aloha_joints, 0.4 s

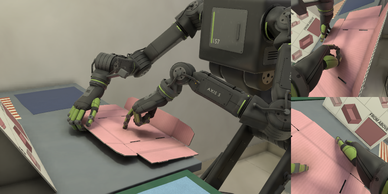R joints 44 22 -44 85 36 -71 30, 573 -89 6, -9 14 -99, 97 22 -6, 0, tips 64 96 80, 23 81 105, 4 84 111, -13 78 106, -32 69 92. L joints 37 26 -53 111 33 -75 23, 449 24 18, 1 -2 -100, -79 61 -2, 0, tips 33 -78 94, 28 -111 121, 5 -40 64, -10 -37 58, -22 -38 55. Torso joints 372. Base. Camera 981 828 438, -53 -79 -31, -84 54 3
[0.648, 0.449, -0.922, 1.944, 0.569, -1.306, 0.408, 0.00, 0.033, -0.078, 0.094, 0.028, -0.111, 0.121, 0.005, -0.040, 0.064, -0.010, -0.037, 0.058, -0.022, -0.038, 0.055, 0.770, 0.380, -0.775, 1.477, 0.626, -1.231, 0.520, 0.00, 0.064, 0.096, 0.080, 0.023, 0.081, 0.105, 0.004, 0.084, 0.111, -0.013, 0.078, 0.106, -0.032, 0.069, 0.092, 0.372, 0.000, 0.000, 0.000]

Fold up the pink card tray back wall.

[0.633, 0.448, -0.934, 1.916, 0.561, -1.282, 0.397, 0.00, 0.034, -0.079, 0.095, 0.029, -0.109, 0.122, 0.005, -0.040, 0.064, -0.010, -0.038, 0.058, -0.021, -0.038, 0.055, 0.772, 0.379, -0.776, 1.478, 0.623, -1.232, 0.520, 0.00, 0.064, 0.095, 0.080, 0.023, 0.081, 0.105, 0.004, 0.084, 0.111, -0.013, 0.078, 0.106, -0.032, 0.069, 0.092, 0.372, 0.000, 0.000, 0.000]
